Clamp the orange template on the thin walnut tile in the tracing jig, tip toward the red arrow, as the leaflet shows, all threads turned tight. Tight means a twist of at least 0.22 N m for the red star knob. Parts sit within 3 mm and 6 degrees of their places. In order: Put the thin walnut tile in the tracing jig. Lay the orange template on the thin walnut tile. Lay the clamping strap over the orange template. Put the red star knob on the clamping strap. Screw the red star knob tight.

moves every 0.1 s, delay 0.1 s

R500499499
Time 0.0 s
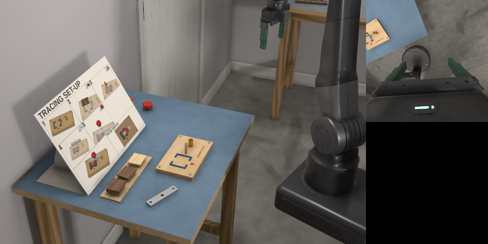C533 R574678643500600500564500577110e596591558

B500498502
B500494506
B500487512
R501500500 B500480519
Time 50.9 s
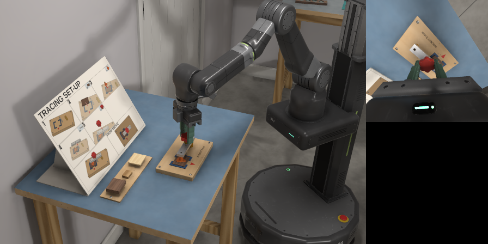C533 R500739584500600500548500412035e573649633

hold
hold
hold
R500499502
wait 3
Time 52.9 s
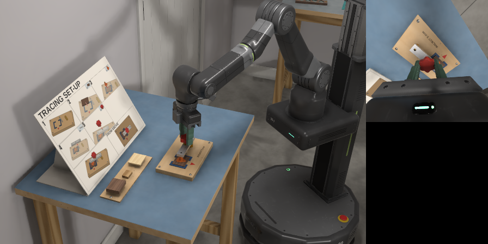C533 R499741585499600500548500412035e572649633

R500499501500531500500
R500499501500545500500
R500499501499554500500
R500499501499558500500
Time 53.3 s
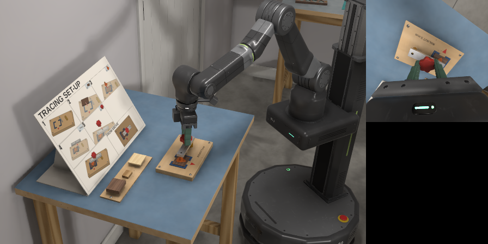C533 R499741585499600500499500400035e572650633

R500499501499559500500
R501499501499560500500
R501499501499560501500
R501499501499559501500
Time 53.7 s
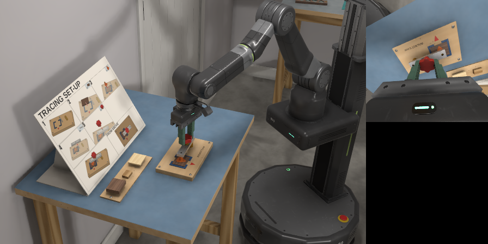C533 R499741585500600501430500428035e572650633

R500499501499559501500
R500499501499560501500
R500499501499560501500
R500499501499559501500
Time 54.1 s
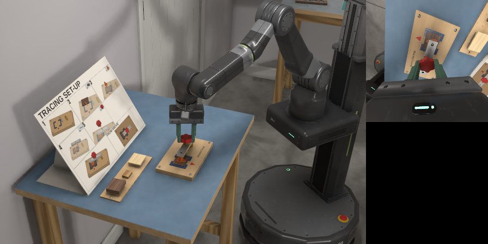C533 R499741585500600501402500519035e572650633

R501499501499559501500
R501499501499560502500
R501499501499560502500
R501499501499560501500
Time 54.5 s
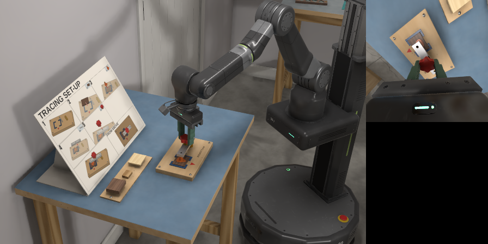C533 R499741585500600500443500582035e572650633

R501499501499559501500
R501499501499559501500
R501499501499560501500
R501499501499560501500
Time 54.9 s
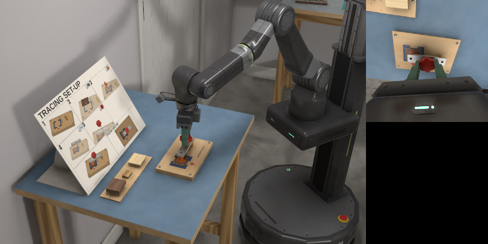C533 R499741585500600500526500596035e572650633

R501499501499559501500
R501499501499559501500
R501499501499560501500
R501499501499560501500
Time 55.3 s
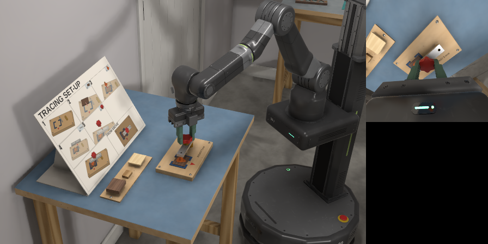C533 R499741585500600500591500541035e572650633

R501499501499558501500
R500499501499550501500
R500499501500538501500
R500499501500522501500
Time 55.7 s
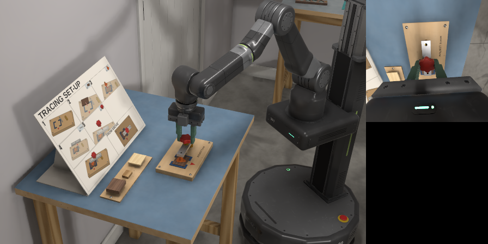C533 R499741585500600500592500461035e572650633

hold
hold
R501499501500500502500
hold
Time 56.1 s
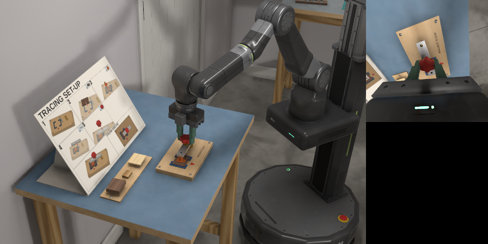C533 R499741585500600500583500444035e572650633

hold
R500499501500500501512
hold
hold
hold
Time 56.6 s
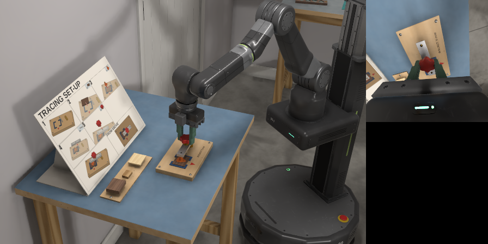C533 R499741585499600500583500444039e572650633

R501500501500497500500
R501499501500485500500
R500499501500471500500
R500499500500457500500
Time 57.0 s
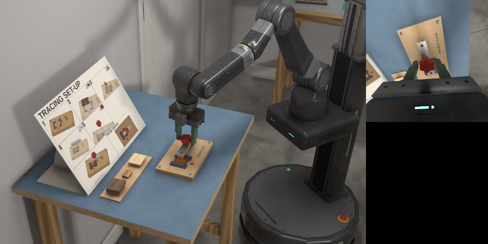C533 R499741585499600500590501457047e572650633

R501500500500448500500
R501499501501443500500
R501499501501442500500
R500499501500442500500
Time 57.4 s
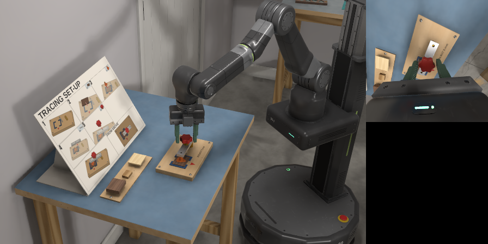C533 R499741585499600500598501521047e572650633

R500499501500442500500
R501499501500442500500
R501499501501442500500
R501499501501442500500
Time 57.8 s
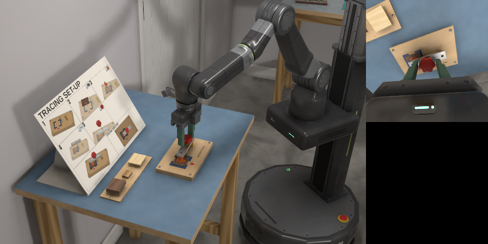C533 R499741585499600500548501588047e572650633

R500499501500442500500
R500500501500442500500
R500499501501442500500
R501499500501442500500
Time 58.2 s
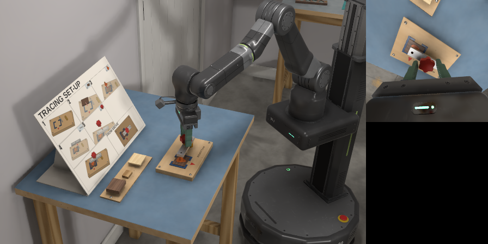C533 R499741585499600500465500594047e572650633

R501499501500442500500
R501499501500442500500
R501499501500442500500
R501499501501442501500
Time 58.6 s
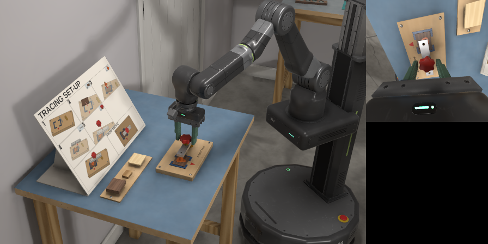C533 R499741585499600500406500534047e572650633

R500500501501442501500
R500499501500442500500
R500499501500443500500
R501499501500443500500
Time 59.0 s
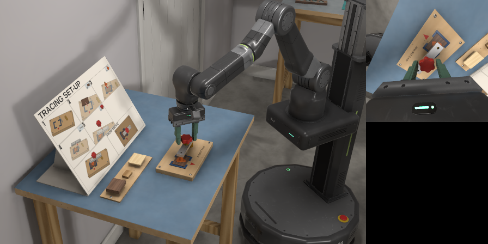C533 R499741585499600500413499451047e572650633

R501499500501443500500
R500499501501451500500
R501499501500463500480
R501499501500479500500
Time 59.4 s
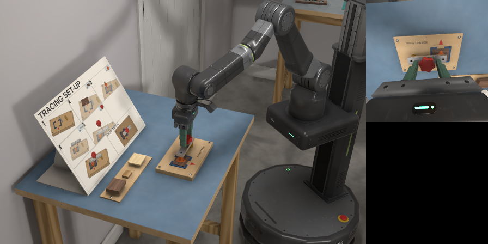C533 R499741585499600500474500403047e572650633

hold
hold
hold
hold
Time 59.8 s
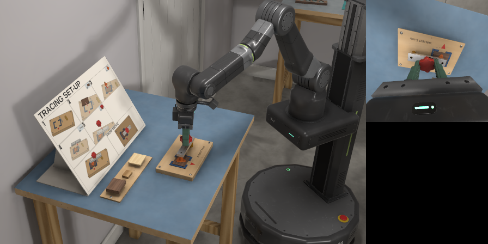C533 R499741585499600500493500400035e572650633

R500500501500502500500
R500500501499514500500
R500500501499529501500
R500500501499543500500
